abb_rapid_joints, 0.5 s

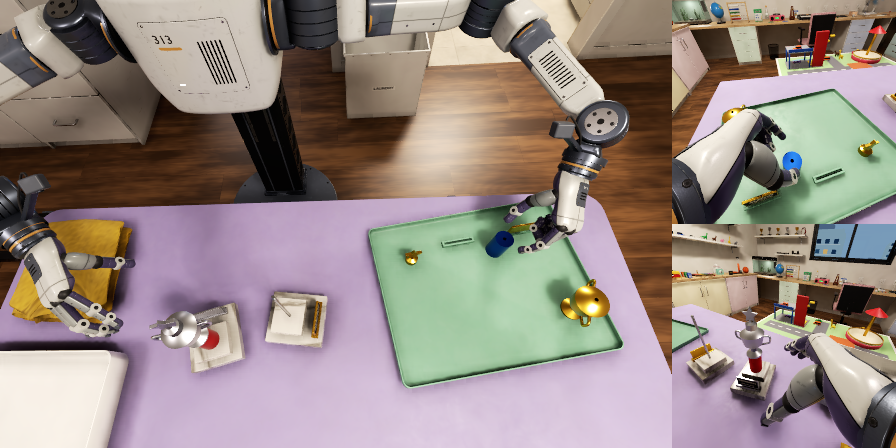R joints 79 61 -82 117 -114 33 -117, 553 -111 161, 5 61 -79, 96 19 21, 96, tips 15 -12 123, 21 106 124, 4 106 125, -13 107 122, -28 104 102. L joints 106 101 -113 77 133 -56 -20, 435 605 98, 10 -55 -83, -99 -17 -1, 33, tips 15 -14 124, 15 -79 126, 6 -44 74, -10 -40 66, -22 -39 59. Torso joints 595. Base. Camera 702 288 700, -44 -5 -89, 0 100 -6
T_ROB_R: MoveAbsJ [78.6,61.0,-81.7,116.9,-113.7,33.2,-117.3], vmax, fine, tool0;
T_ROB_R: g_MoveTo 96.0;
T_ROB_R: Set_thumb [15.0,-12.0,123.1];
T_ROB_R: Set_index [21.1,105.6,124.2];
T_ROB_R: Set_middle [4.0,106.3,125.3];
T_ROB_R: Set_ring [-12.5,106.7,121.6];
T_ROB_R: Set_little [-28.1,104.4,102.2];
T_ROB_L: MoveAbsJ [106.2,100.9,-113.2,76.7,133.2,-55.6,-19.6], vmax, fine, tool0;
T_ROB_L: g_MoveTo 32.7;
T_ROB_L: Set_thumb [14.9,-13.9,124.4];
T_ROB_L: Set_index [15.3,-79.3,125.6];
T_ROB_L: Set_middle [6.2,-43.9,73.8];
T_ROB_L: Set_ring [-10.1,-40.3,65.7];
T_ROB_L: Set_little [-21.7,-39.3,59.1];
Set_torso [594.9];
Set_base [0.0,0.0,0.0];

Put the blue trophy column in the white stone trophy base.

T_ROB_R: Set_index [21.1,105.6,124.3];
T_ROB_L: MoveAbsJ [106.1,100.6,-115.8,73.6,137.3,-55.9,-23.9], vmax, fine, tool0;
T_ROB_L: g_MoveTo 32.6;
T_ROB_L: Set_thumb [14.9,-13.5,124.4];
T_ROB_L: Set_index [15.3,-79.4,125.6];
T_ROB_L: Set_middle [6.2,-43.7,73.1];
T_ROB_L: Set_ring [-10.1,-40.3,65.9];
T_ROB_L: Set_little [-21.5,-39.6,58.9];
